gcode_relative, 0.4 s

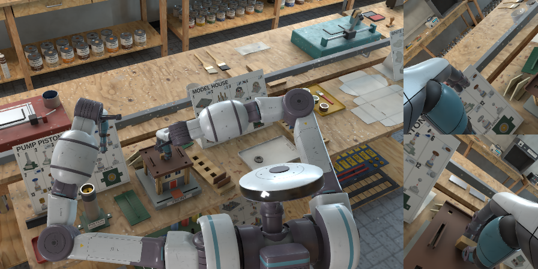R 662 296 179, 8 0 -100, 96 28 7, 8, tips 21 43 153, 33 71 155, 9 72 154. L 661 541 304, 0 0 -100, -100 0 0, 119, tips 22 14 152, 30 -130 154, 6 -130 154. Camera -663 388 1449, 74 -14 -66, -16 -99 3

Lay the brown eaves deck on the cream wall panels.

T1 G91 G1 X-0.1 Y-0.4 Z-6.9 A0.0 B0.0 C0.0 S0.0
